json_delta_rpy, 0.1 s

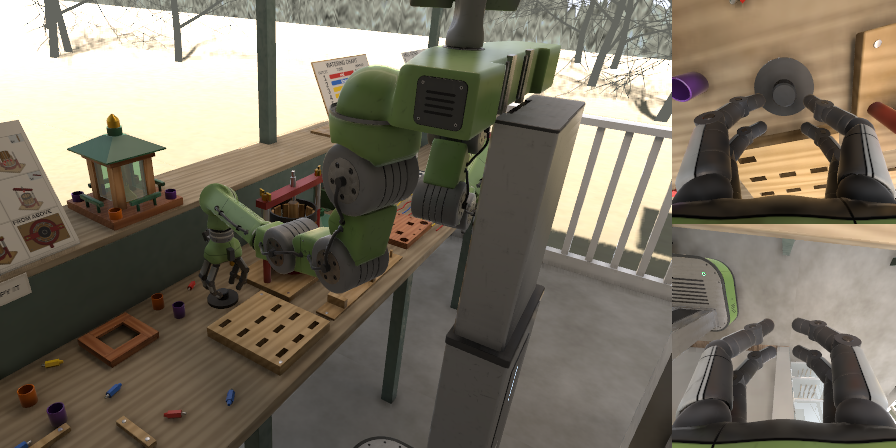R 113 -582 114, 0 -1 -100, 10 -99 1, 19, tips 19 -18 146, 18 17 146, -18 18 147, -18 -17 147. L 564 56 52, 0 0 -100, -26 -96 0, 42, tips 19 29 146, 18 -29 146, -18 -29 146, -18 29 146. Base. Camera -241 814 785, 47 -76 -44, -84 -54 5

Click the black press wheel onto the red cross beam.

{"left": {"position": {"x": -0.3, "y": -0.3, "z": -3.1}}}
